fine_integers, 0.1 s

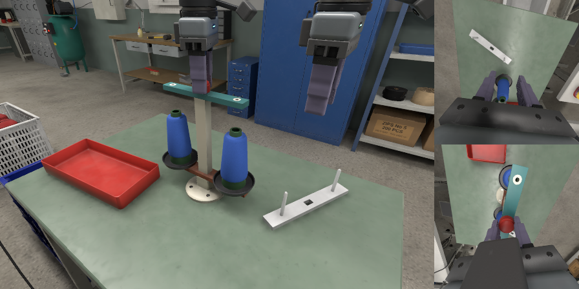R 423 32 1027, 0 0 -100, -97 -24 0, 33. L 446 261 1037, 0 0 -100, 99 -15 0, 46. Base. Camera 832 270 1171, -76 -38 -52, -45 90 -1
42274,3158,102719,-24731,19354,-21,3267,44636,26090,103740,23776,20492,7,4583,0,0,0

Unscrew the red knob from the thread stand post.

42229,3085,102616,-28564,13045,-16,46,44585,26105,103729,23779,20494,4,4583,-3,-4,0
